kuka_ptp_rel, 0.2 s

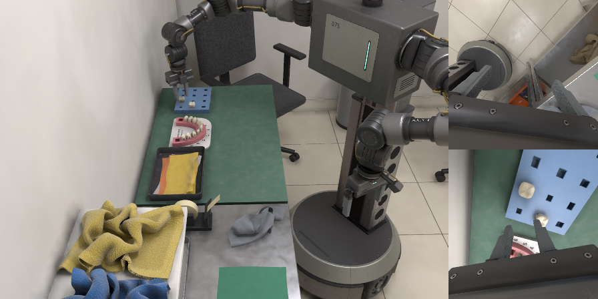R joints 81 72 -102 76 -69 2 10, 435 -626 88, 0 1 -100, -100 9 0, 37. L joints 101 52 -120 132 -69 -9 -111, 379 328 149, 0 -1 -100, 99 -14 0, 108. Torso joints 760. Base. Camera 1190 850 1096, -42 -65 -63, -82 58 -5

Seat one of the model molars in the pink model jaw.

R: PTP_REL {A1 -0.86, A2 1.11, A3 0.70, A4 -3.25, A5 -0.09, A6 0.78, A7 3.81}
L: PTP_REL {A1 -0.01, A2 0.00, A3 0.00, A4 -0.05, A5 0.01, A6 0.02, A7 -0.05}
